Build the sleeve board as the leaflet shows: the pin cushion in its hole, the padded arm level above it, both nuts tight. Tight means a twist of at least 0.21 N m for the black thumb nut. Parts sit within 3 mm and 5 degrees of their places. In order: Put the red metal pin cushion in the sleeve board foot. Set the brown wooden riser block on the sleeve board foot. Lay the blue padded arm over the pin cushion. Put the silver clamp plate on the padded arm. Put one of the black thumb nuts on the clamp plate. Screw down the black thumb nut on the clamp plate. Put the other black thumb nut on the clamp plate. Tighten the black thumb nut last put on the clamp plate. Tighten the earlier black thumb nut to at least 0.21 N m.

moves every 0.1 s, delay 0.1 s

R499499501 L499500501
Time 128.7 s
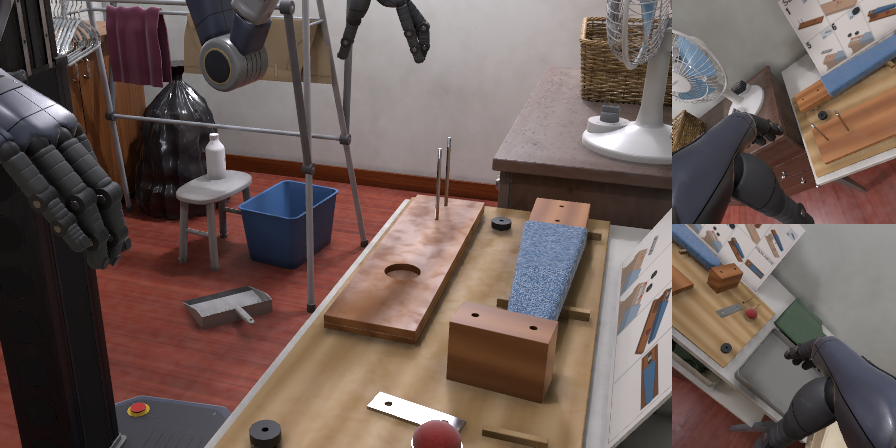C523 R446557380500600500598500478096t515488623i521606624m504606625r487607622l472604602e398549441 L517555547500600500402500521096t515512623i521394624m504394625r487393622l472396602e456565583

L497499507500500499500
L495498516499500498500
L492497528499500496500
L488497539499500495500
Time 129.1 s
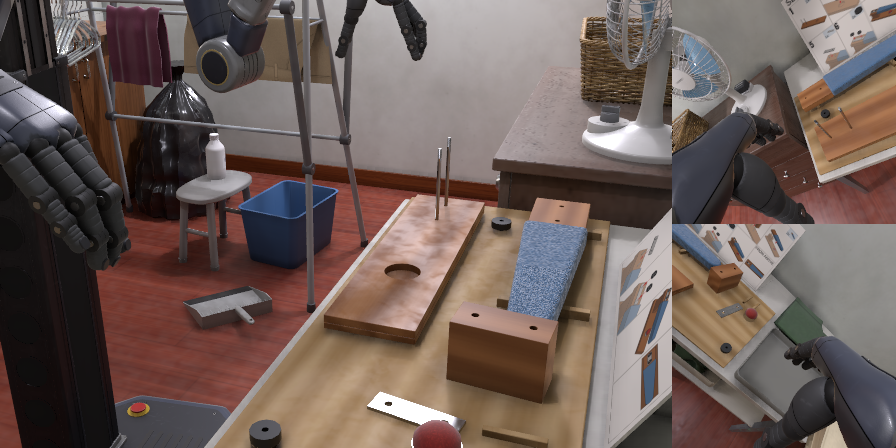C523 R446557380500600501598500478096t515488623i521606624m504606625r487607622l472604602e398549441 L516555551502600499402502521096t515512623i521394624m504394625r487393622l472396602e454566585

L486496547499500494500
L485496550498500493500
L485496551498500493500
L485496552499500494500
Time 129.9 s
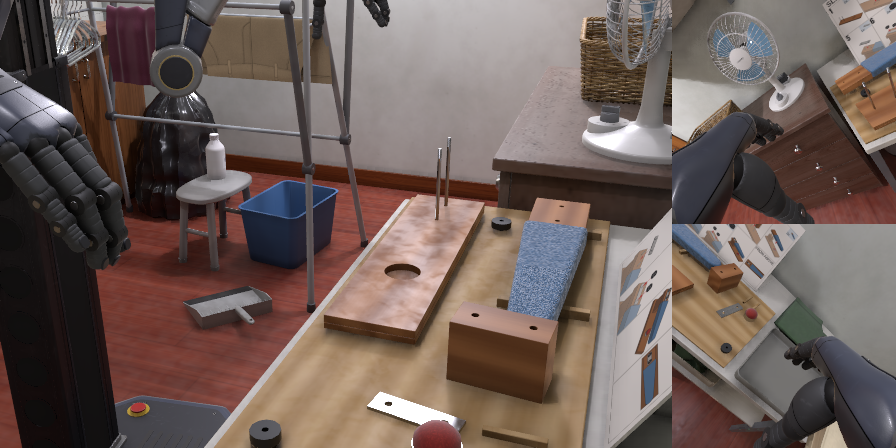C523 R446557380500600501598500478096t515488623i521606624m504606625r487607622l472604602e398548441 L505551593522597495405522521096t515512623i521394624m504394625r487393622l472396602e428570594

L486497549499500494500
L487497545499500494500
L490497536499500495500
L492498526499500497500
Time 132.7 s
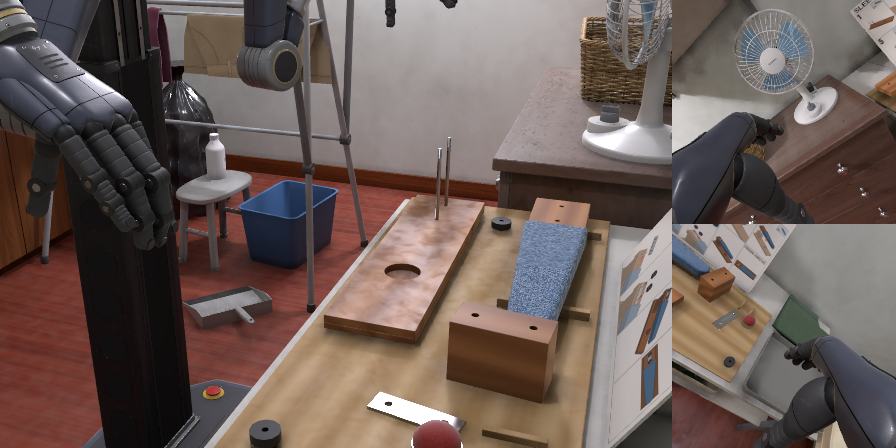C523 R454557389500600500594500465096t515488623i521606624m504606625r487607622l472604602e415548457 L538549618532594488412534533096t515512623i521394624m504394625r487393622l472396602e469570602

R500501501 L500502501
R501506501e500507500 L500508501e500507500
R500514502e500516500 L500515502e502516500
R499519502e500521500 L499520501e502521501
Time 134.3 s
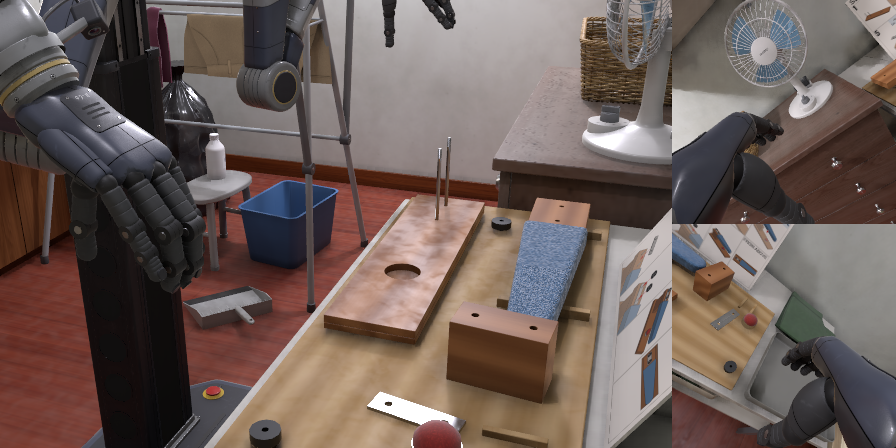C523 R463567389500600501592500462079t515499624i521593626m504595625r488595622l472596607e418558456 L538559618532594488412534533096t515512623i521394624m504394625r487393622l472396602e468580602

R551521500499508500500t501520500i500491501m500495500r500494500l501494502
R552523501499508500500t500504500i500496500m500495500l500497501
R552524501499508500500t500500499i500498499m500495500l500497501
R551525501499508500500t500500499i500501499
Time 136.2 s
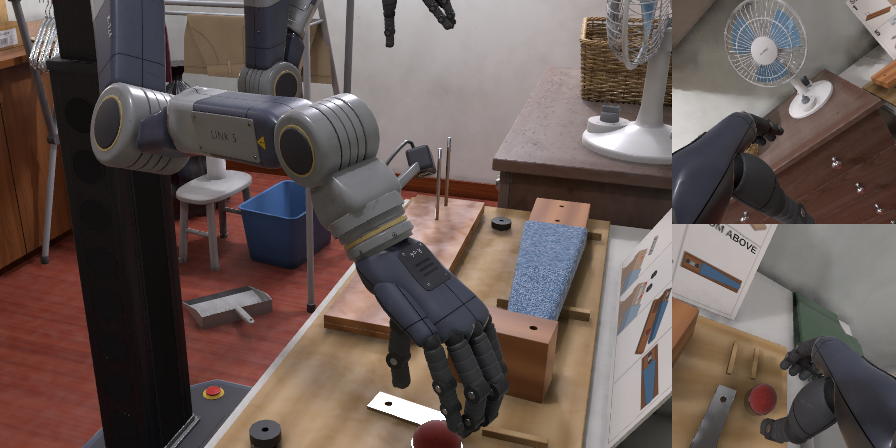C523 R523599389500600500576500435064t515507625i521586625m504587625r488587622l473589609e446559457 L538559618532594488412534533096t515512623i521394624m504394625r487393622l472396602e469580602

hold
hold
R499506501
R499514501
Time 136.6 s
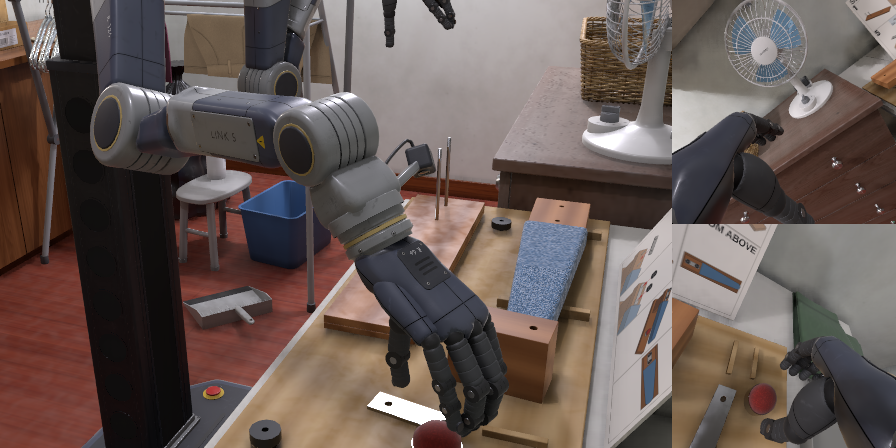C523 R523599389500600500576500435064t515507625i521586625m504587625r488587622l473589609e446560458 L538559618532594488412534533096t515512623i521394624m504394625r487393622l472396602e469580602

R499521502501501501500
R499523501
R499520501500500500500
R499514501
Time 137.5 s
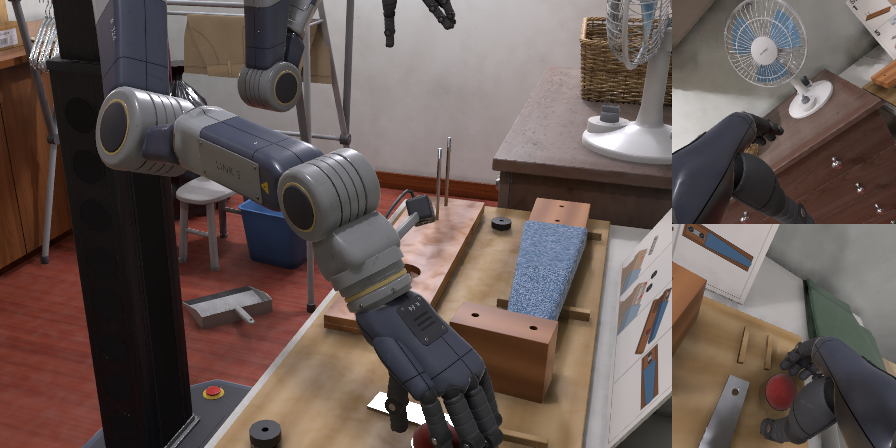C523 R523611389499600501576501435064t515507625i521586625m504587625r488587622l473589609e447561459 L538559618532594488412534533096t515512623i521394624m504394625r487393622l472396602e469580602

hold
Ri500495500m500495500r500495500l500496500
Rt500503500i500495500m500495500r500495500l500496500
Rt500503500i500495500m500495500r500495500l500496500
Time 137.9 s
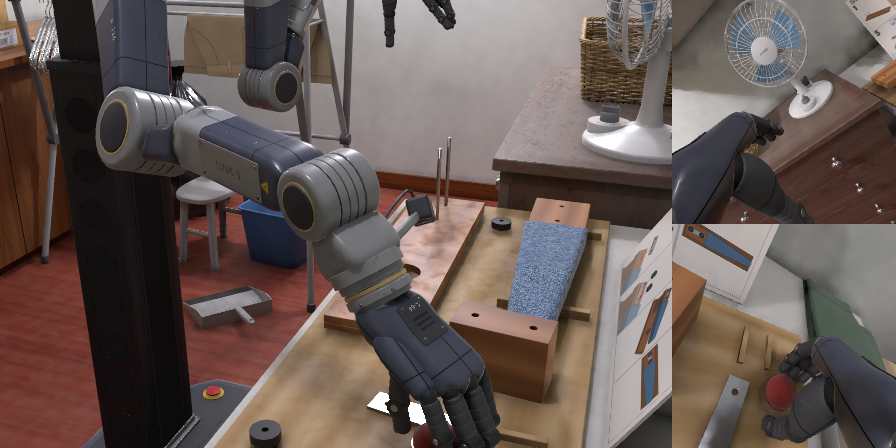C523 R523611389499600501576501435056t515511625i521581625m504581625r488582622l473584609e447561459 L538559618532594488412534533096t515512623i521394624m504394625r487393622l472396602e469580602

Rt500504500i500495500m500495500r500495500l500496500
Rt500504500i500495500m500495500r500495500l500497500
Rt500504500i500495500m500495500r500495500l500496500
Rt500504500i500495500m500495500r500495500
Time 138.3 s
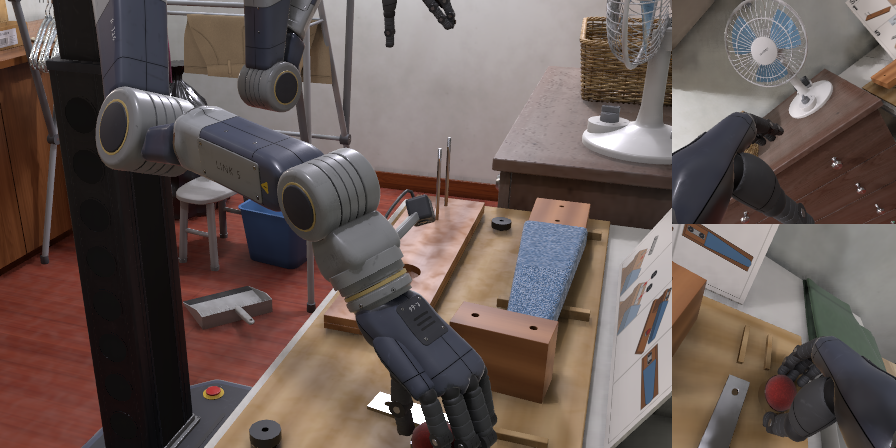C523 R523611389499600501576501435043t515516625i521574625m504574625r488575622l473578609e447561459 L538559618532594488412534533096t515512623i521394624m504394625r487393622l472396602e469580602

Rt500505500i500495500m500495500r500495500l500497500
Rt500500499i500501500m500495500r500495500l500496500
Rt500505499i500499499m500499499r500495500l500493500
Rt500511498i500496499m500499499
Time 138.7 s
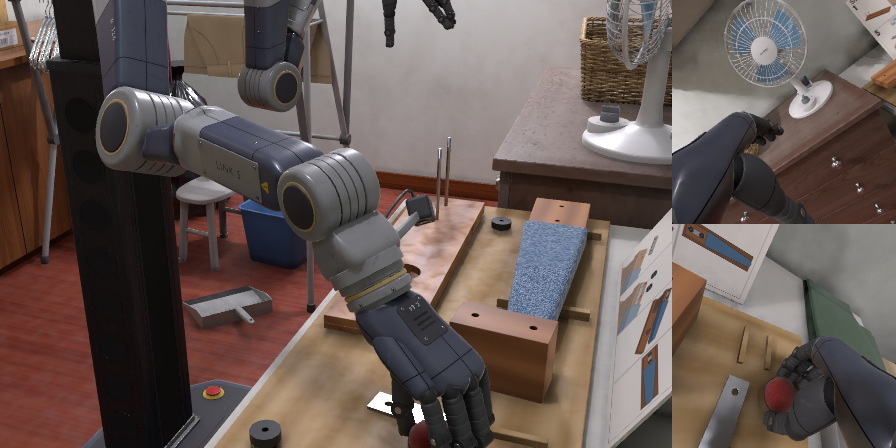C523 R523611389499600501576501435041t515516625i521573625m504571626r488569622l473574609e447561459 L538559618532594488412534533096t515512623i521394624m504394625r487393622l472396602e469580602

R499497501t500515498i500494499m500498499
R499489501i500493499m500496499
R499478502t501512498
R499466506t501513498i499491499m500493498r500499500l500498500e495497496
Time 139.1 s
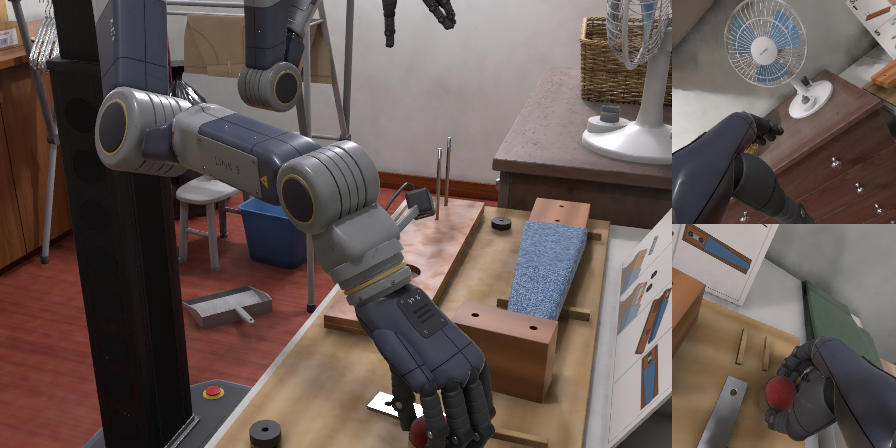C523 R522608389499600500576501435039t515519624i521573625m504573626r488567622l473569609e447561459 L538559618532594488412534533096t515512623i521394624m504394625r487393622l472396602e469580602

R499458513
R499458527
R499465542500500500500t501514497i500491498
R499480552
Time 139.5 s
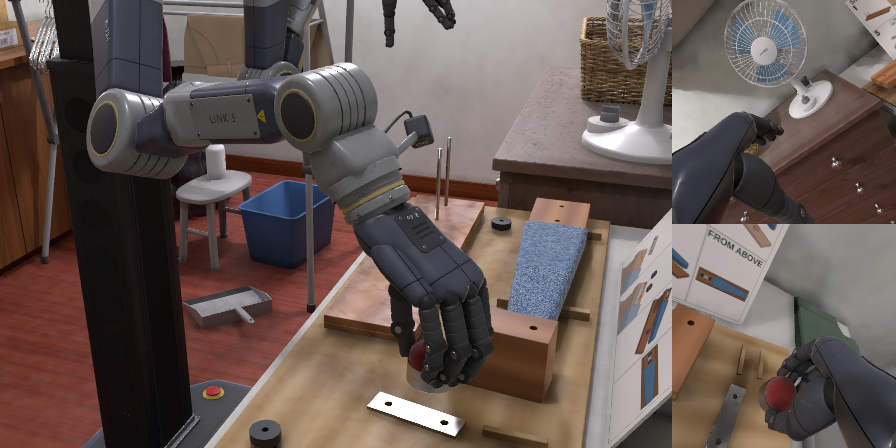C523 R522591397500600500576500435038t515519624i521572626m504572625r488566622l473568610e445561459 L538559618532594488412534533096t515512623i521394624m504394625r487393622l472396602e468580602

R499493558
R499501560
R499504560
R499505561e491516530
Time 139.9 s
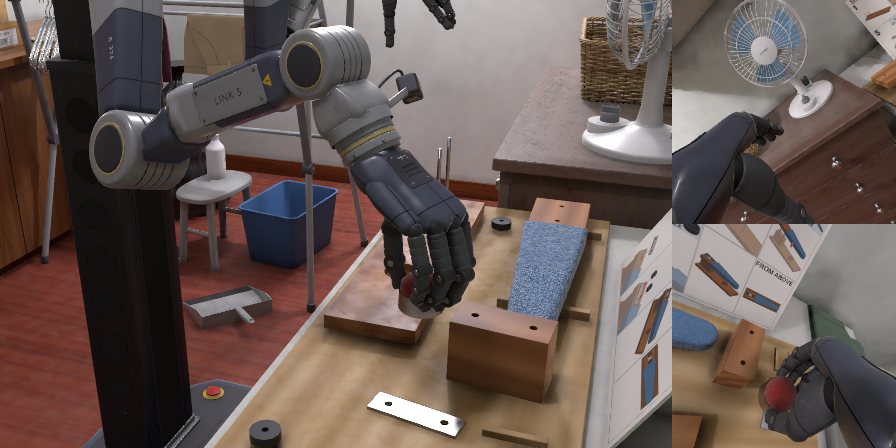C523 R522588421500600500576500435038t515518624i521572625m504572625r488566622l473568610e441570471 L538559618532594488412534533096t515512623i521394624m504394625r487393622l472396602e468580602

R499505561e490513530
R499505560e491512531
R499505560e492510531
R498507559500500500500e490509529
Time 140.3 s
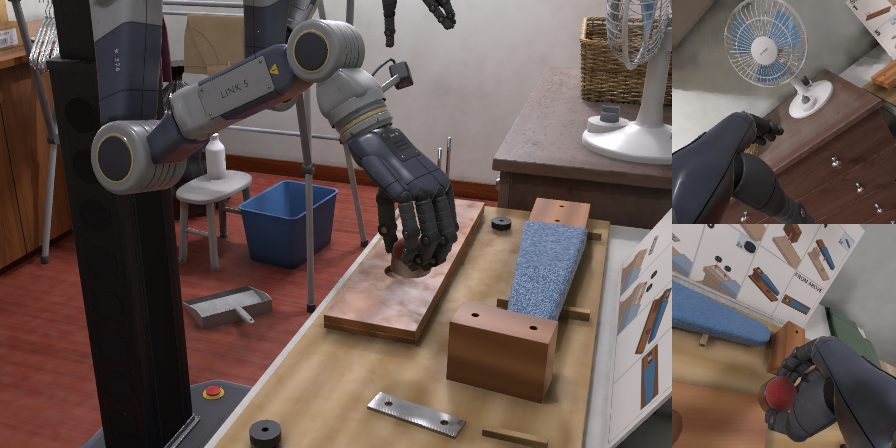C523 R522591447500600500576500435038t515518624i521572625m504572625r488566622l473568610e437576485 L538559618532594488412534533096t515512623i521394624m504394625r487393622l472396602e468580602

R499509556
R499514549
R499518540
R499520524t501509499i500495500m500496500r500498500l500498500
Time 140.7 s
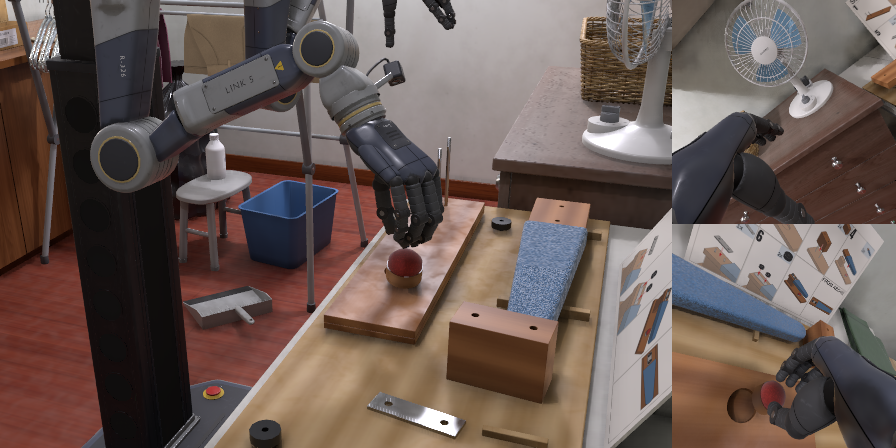C523 R521596470500600499576500435022t516529622i521565624m504567624r488566622l473568610e432579497 L538559618532594488412534533096t515512623i521394624m504394625r487393622l472396602e469580602

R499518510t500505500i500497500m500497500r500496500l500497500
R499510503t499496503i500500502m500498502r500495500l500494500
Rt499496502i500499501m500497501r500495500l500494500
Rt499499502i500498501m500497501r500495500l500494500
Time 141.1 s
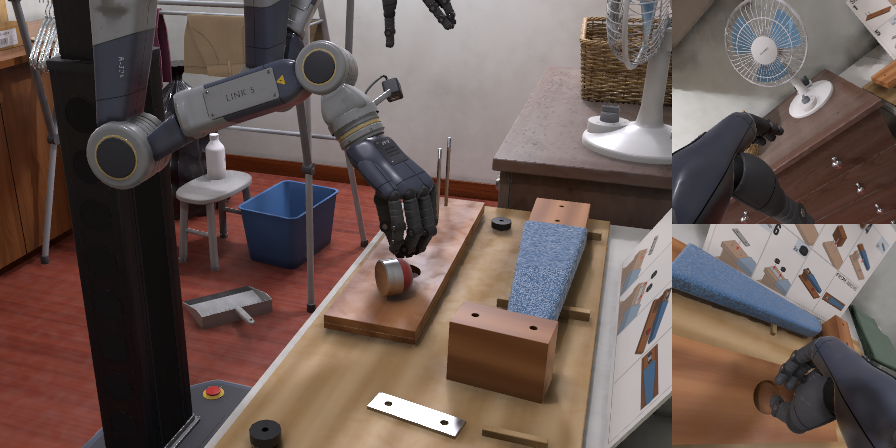C523 R521602475500600500576500435017t515531624i521563625m504563625r488561622l472562610e429580503 L538559618532594488412534533096t515512623i521394624m504394625r487393622l472396602e469580602

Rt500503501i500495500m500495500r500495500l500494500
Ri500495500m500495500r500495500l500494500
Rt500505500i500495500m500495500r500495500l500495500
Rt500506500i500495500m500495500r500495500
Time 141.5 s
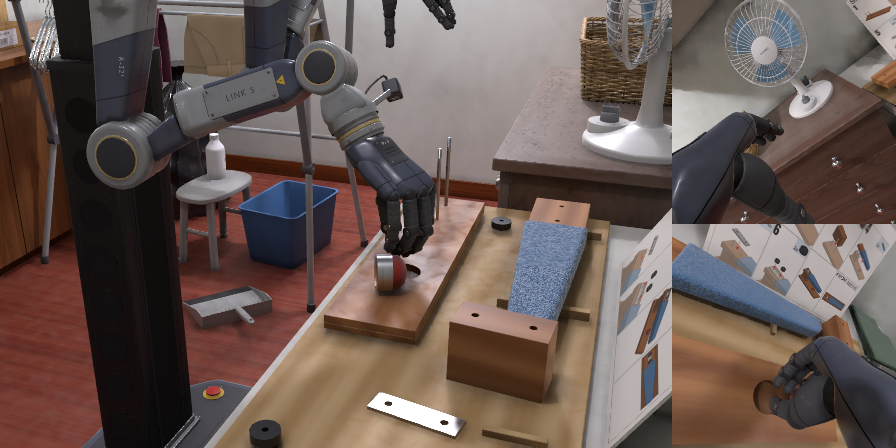C523 R521602475500600500576500435010t515533625i521557625m504558625r488555622l472555610e429580503 L538559618532594488412534533096t515512623i521394624m504394625r487393622l472396602e469580602

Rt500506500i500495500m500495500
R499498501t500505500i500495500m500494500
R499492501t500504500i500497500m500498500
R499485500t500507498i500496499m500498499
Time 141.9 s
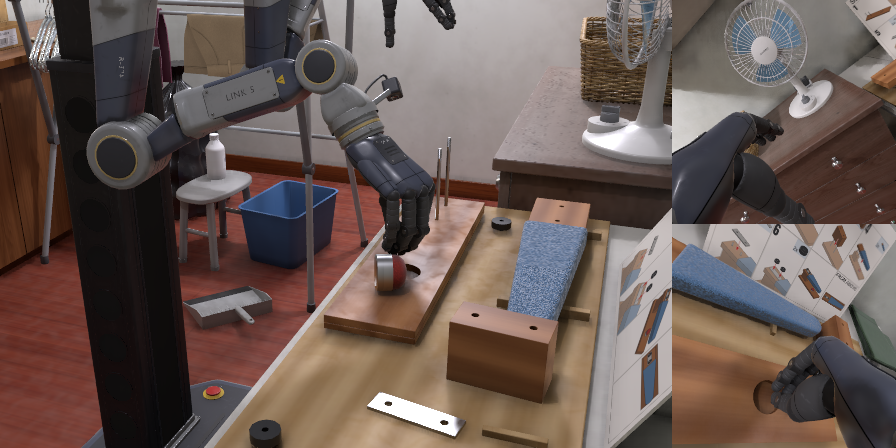C523 R521601475500600500576500435000t515540625i521552626m504552626r488551622l472553610e429580503 L538559618532594488412534533096t515512623i521394624m504394625r487393622l472396602e469580602

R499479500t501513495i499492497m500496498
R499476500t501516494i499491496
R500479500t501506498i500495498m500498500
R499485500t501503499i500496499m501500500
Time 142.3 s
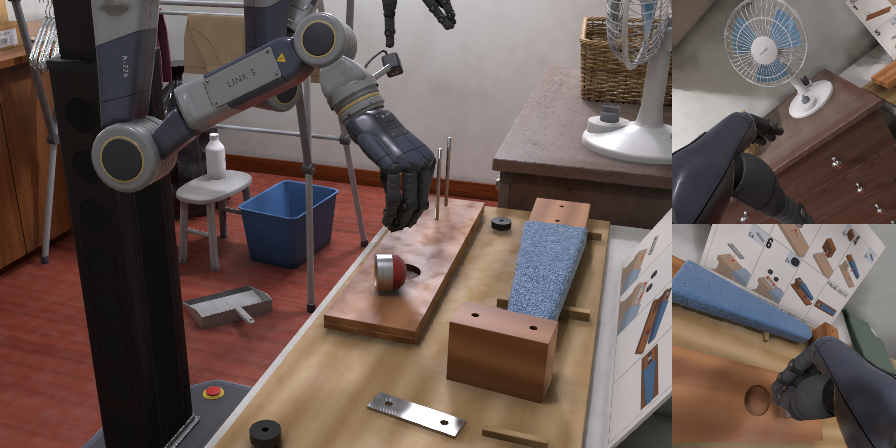C523 R521592475500600499576500435000t514544624i521552626m504550625r488551622l472553610e432579498 L538559618532594488412534533096t515512623i521394624m504394625r487393622l472396602e469580602

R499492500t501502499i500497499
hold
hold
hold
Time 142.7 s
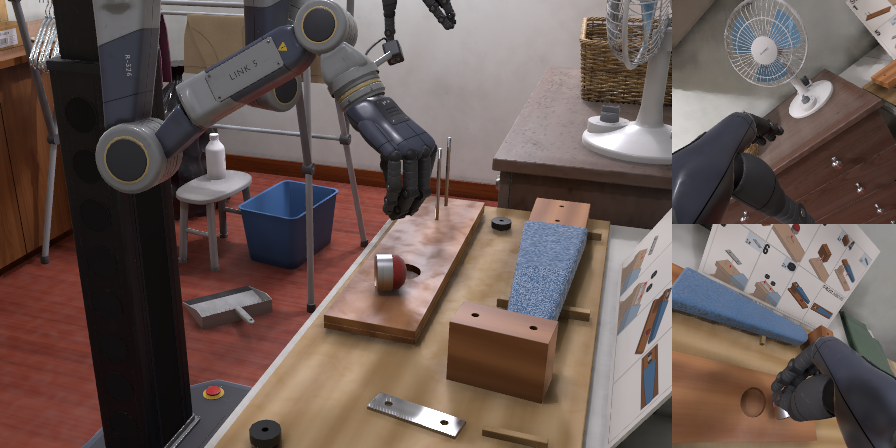C523 R521589475500600500576500435000t515542624i521552626m505550625r488551622l472553610e434579495 L538559618532594488412534533096t515512623i521394624m504394625r487393622l472396602e469580602

hold
Rt500503499
hold
R499500499
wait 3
Rt500502499i500500501
Rt500490502i501512503m499509502r500496497l501499499
Rt499472504i502527504m499526505r502486483l505491493
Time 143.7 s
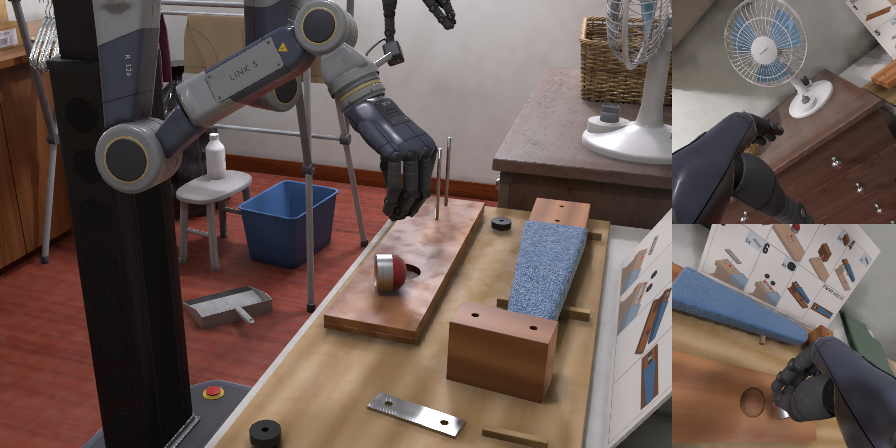C523 R521590474500600500576500435000t515542624i522553626m505550625r488551622l472553610e434579496 L538559618532594488412534533096t515512623i521394624m504394625r487393622l472396602e469580602

Rt500453501i502541500m501545503r503483461l510482475
Rt501462499i501539497m502543499r502493453l507486460
Rt501472495i500526496m502527497r500504465l501497462
Ri500514496m501514496l499503478
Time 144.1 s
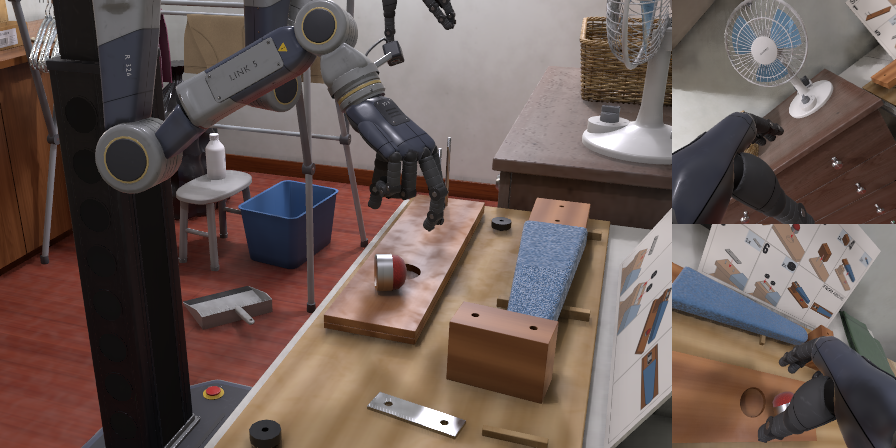C523 R521590475500600500576500435084t515498626i524597627m505597628r491535575l481535576e434579496 L538559618532594488412534533096t515512623i521394624m504394625r487393622l472396602e469580602

Rm501506498l500502492
Rt500497499r500500499l500500498
Rr500500499l500500498
Rm500501500l500500498
hold
Rl500500499
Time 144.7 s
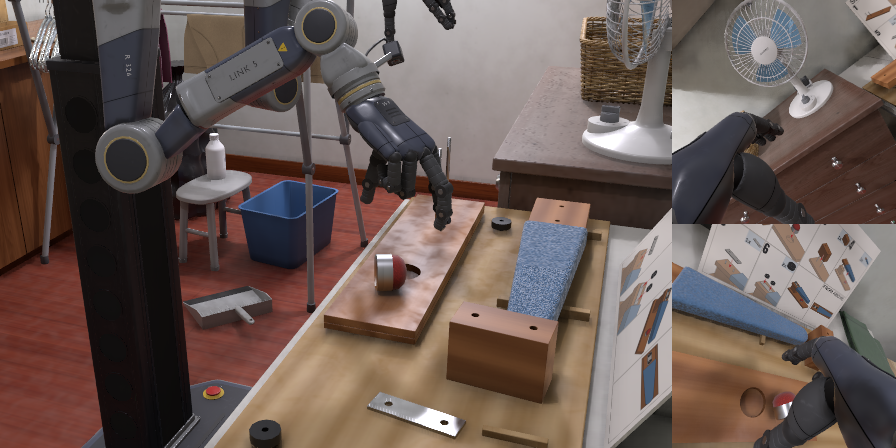C523 R521590474500600500576500435096t515488623i523602626m506606625r490540566l479538561e434579496 L538559618532594488412534533096t515512623i521394624m504394625r487393622l472396602e469580602

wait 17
R500500499499503503500t500513502i500495500m500492500
R500502497497507506500t500517502i500491500m500488500
R502503495495511509500t500516501m500488500
R503504494494514512500t500510500i501496498m500488500
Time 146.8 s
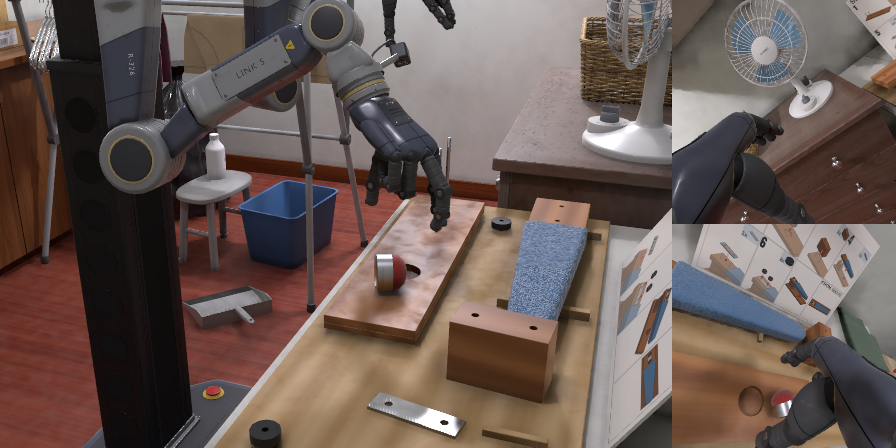C523 R521590474495600498572502431084t515498625i523596627m506599625r490540566l479539560e437578493 L538559618532594488412534533096t515512623i521394624m504394625r487393622l472396602e469580602

R503504493494515513500t500504500i501494499m500490500
R503505492494515513500t500502500i500497500m500495500
R503505492494515513500i500495500m500497500
R502504492494515513500t500504500i499500500l500500499
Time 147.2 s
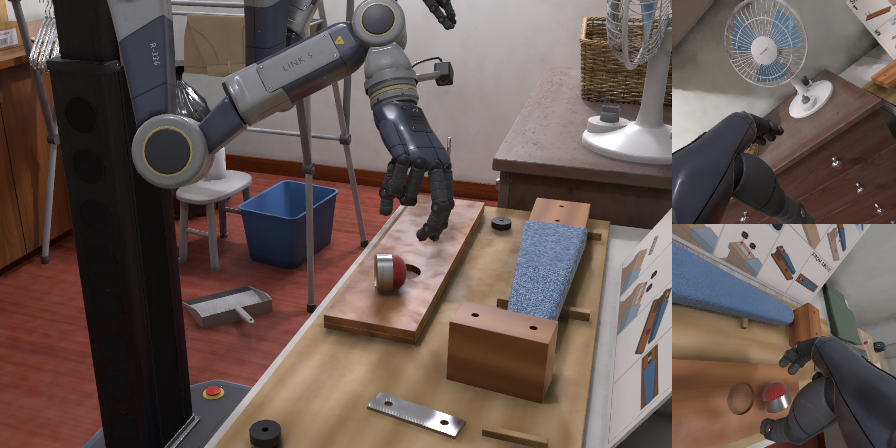C523 R522592470476597492555507417065t515507625i524588626m506587625r490540566l479539560e450574484 L538559618532594488412534533096t515512623i521394624m504394625r487393622l472396602e469580602

R502503493494513511500t500513499i500495500m500494499r500501498l500500498e528491505
R503502494495511509500t500503500i500499500m500498500r500500499l500500499e523499525
R502503495496511509500t500496500i500499500m500501500r500500501e521501536
R501505494495512511500r500500501e524496537
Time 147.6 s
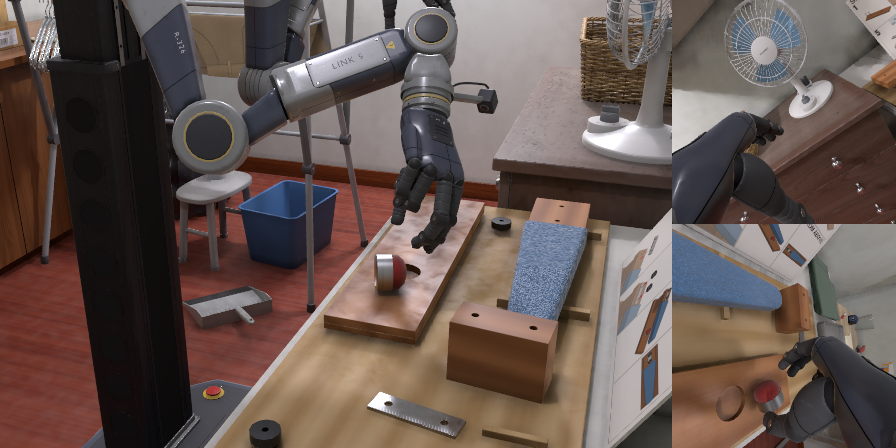C523 R523594467458590491535507407053t515516624i524585626m506583625r490540565l478539559e462570487 L538559618532594488412534533096t515512623i521394624m504394625r487393622l472396602e469580602

R501506492494514513500t500496500e527490533
R502506492494514513500e530485526
R502506492494514512500e529482518
R501504493495511509500e524483510
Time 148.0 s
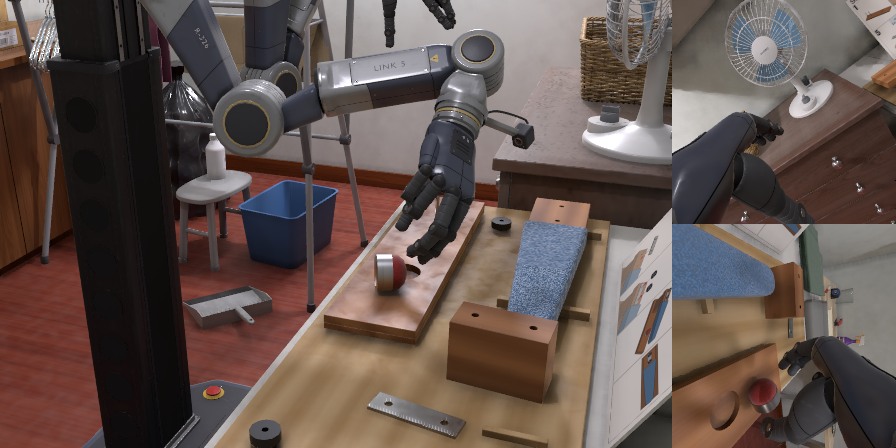C523 R524596464440580495515505401062t515509625i523585626m506585625r490540566l478539559e474567501 L538559618532594488412534533096t515512623i521394624m504394625r487393622l472396602e468580602

R500503496496507506500e516487506
R499501498498503503500
hold
hold
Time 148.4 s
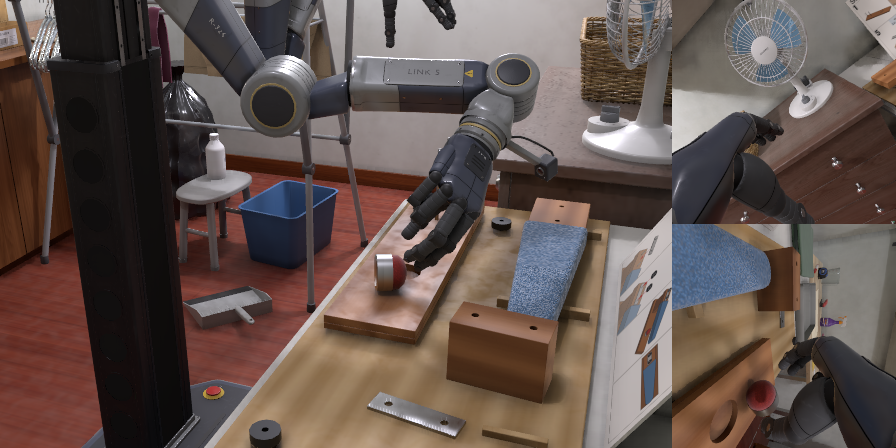C523 R524597463432573498503500400062t515509625i523585626m506586625r490540566l478539559e481561504 L538559618532594488412534533096t515512623i521394624m504394625r487393622l472396602e468580602

hold
R494505500
R489511500500501500500
R487513499
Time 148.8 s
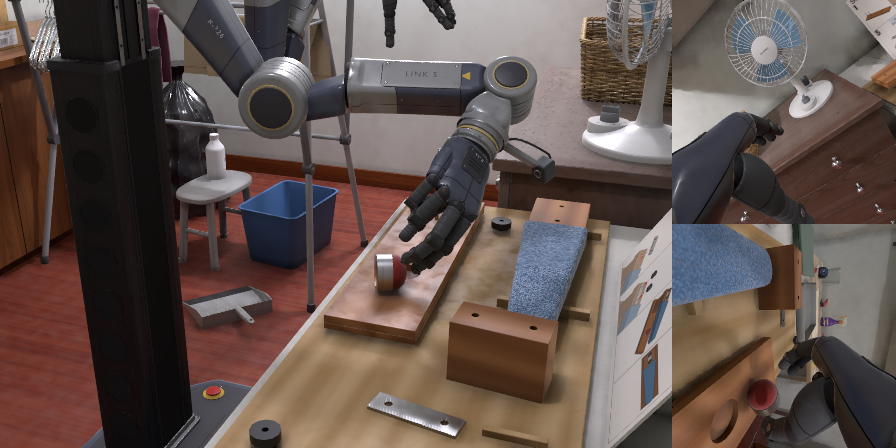C523 R522599463432573498502500400062t515509625i523585626m506586625r490540566l478539559e480562504 L538559618532594488412534533096t515512623i521394624m504394625r487393622l472396602e468580602

R486513499
R487512500
R489511500500501500500
R493506500
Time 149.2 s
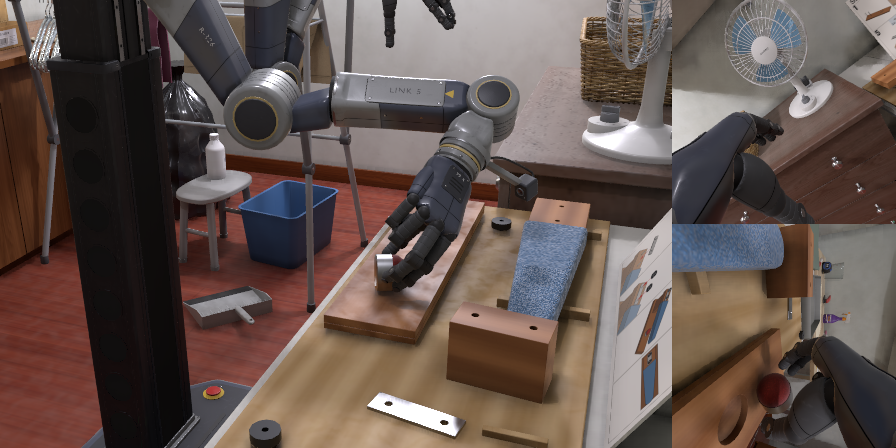C523 R517604462432573499501500400062t515509625i523586626m506586625r490540566l478539559e475566504 L538559618532594488412534533096t515512623i521394624m504394625r487393622l472396602e468580602

hold
hold
Rt500504500i500497500m500496500
R499499500500499500500t500505500i500496500m500495500
Ri500496500m500495500
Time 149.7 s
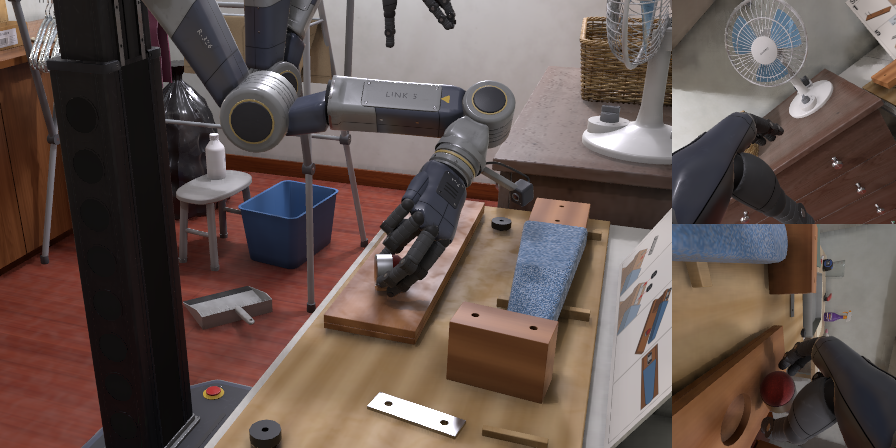C523 R516605462432573500501500400061t515509625i523585626m506585625r490540566l478539559e474567504 L538559618532594488412534533096t515512623i521394624m504394625r487393622l472396602e468580602

R499500500500500500500t500504500i500495500m500495500
Rt500504500i500496500m500495500
Rt500504500i500495500m500495500
Rt500504500i500495500m500495500
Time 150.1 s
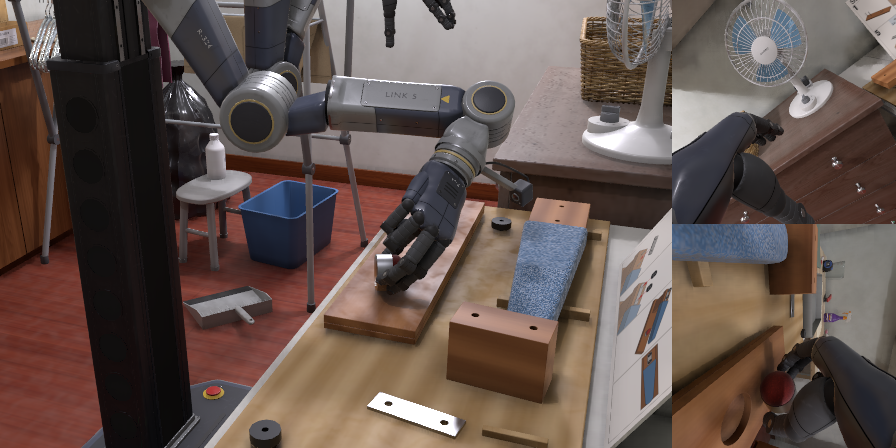C523 R516605463432573499501500400049t515515625i523579626m506578625r490540566l478539559e474567504 L538559618532594488412534533096t515512623i521394624m504394625r487393622l472396602e468580602

Rt500504500i500495500m500495500
Rt500504500i500494500m500495500
Rt500499500i500494500m500501500
Rt500508499i500496499m500497499r500500499
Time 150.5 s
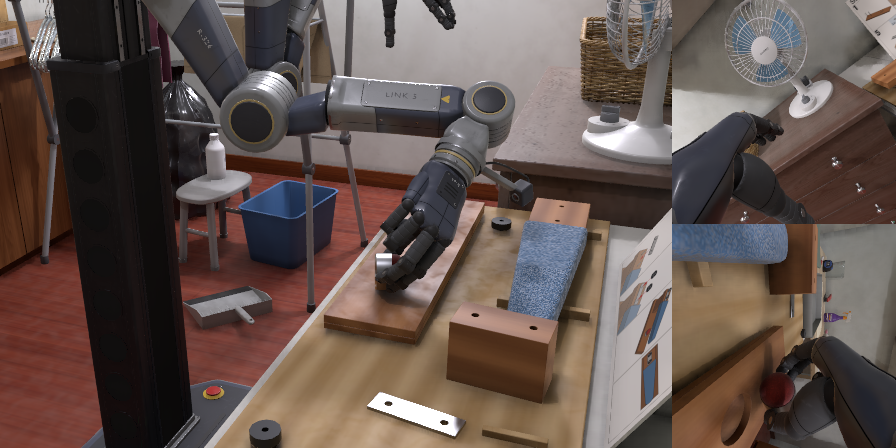C523 R516605462432573499501500400041t515517625i523574626m506573626r490540566l478539559e474567504 L538559618532594488412534533096t515512623i521394624m504394625r487393622l472396602e468580602

Rt501518496i499494498m500493497r500500497l501501498
Rt502526494i499491498m500489497
R499499500i499489498r500500497l501501497
R499495500i499487498m500488497r500500497
